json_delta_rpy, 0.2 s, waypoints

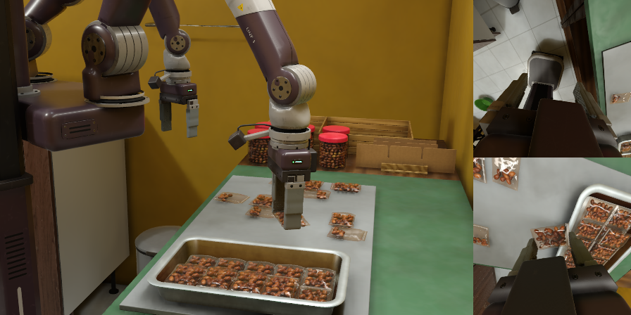R 135 -582 888, -1 1 -100, -55 -84 -1, 65. L 349 -32 919, 0 0 -100, 0 -100 0, 94. Base. Camera -606 -1205 1248, 68 68 -26, 71 -70 1

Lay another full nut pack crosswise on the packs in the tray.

{"right": {"position": {"x": -42.3, "y": -56.0, "z": -6.7}, "rotation": {"roll": -1.1, "pitch": 0.7, "yaw": -10.6}, "grip": 0.60}, "left": {"position": {"x": -0.1, "y": 0.0, "z": 0.0}}}
